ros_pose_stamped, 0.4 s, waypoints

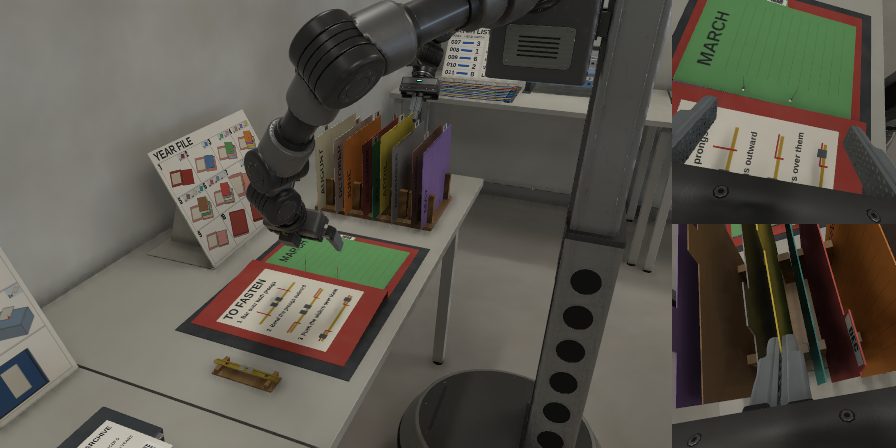R 402 -335 233, -2 68 -73, 100 -1 -4, 0. L 415 338 145, -1 -70 -71, -100 1 0, 110. Base. Camera -40 1306 690, 35 -83 -43, -92 -39 1
right_pose: {position: {x: 0.4017, y: -0.3352, z: 0.2333}, orientation: {x: -0.665, y: -0.652, z: -0.246, w: 0.269}}
right_gripper: {position: 0.0003}
left_pose: {position: {x: 0.4153, y: 0.3379, z: 0.1450}, orientation: {x: 0.652, y: -0.656, z: 0.267, w: 0.272}}
left_gripper: {position: 0.1100}
base: {forward: 0.0000, left: 0.0000, turn_left: 0.000}

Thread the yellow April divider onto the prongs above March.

right_pose: {position: {x: 0.4081, y: -0.2511, z: 0.2960}, orientation: {x: -0.648, y: -0.617, z: -0.301, w: 0.331}}
left_pose: {position: {x: 0.4146, y: 0.3387, z: 0.1452}, orientation: {x: 0.652, y: -0.656, z: 0.268, w: 0.272}}
base: {forward: 0.0003, left: 0.0000, turn_left: 0.000}
